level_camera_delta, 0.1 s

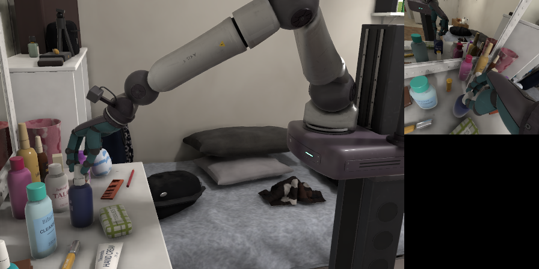R -278 318 784, -22 94 -27, -84 -5 53, 12, tips 15 34 124, 24 60 125, 6 60 125, -10 43 56, -22 41 51. Camera 457, 0 29 96, 100 0 0

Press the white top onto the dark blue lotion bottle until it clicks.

R500498501500500500488t504527488i496484494m500487493r500500500l500500500
